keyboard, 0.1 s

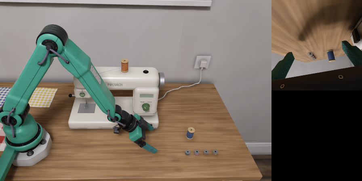R 92 729 589, 71 71 4, -6 0 100, 110. Camera 775, 2 62 78, 100 -3 0

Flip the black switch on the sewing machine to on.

> f1 w5
